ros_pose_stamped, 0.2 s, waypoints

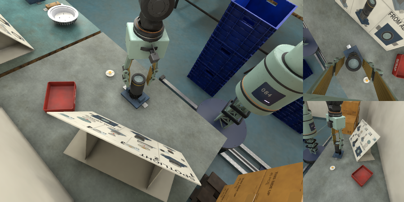R 704 -498 129, 0 0 -100, 82 -58 0, 78. Base. Camera 1057 -246 678, -49 -23 -84, -66 73 19
pose: {position: {x: 0.7037, y: -0.4978, z: 0.1293}, orientation: {x: -0.888, y: -0.460, z: 0.000, w: 0.001}}
gripper: {position: 0.0783}
base: {forward: 0.0000, left: 0.0000, turn_left: 0.000}

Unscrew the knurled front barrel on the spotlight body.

pose: {position: {x: 0.7036, y: -0.4978, z: 0.1292}, orientation: {x: -0.888, y: -0.460, z: 0.000, w: 0.001}}
gripper: {position: 0.0383}
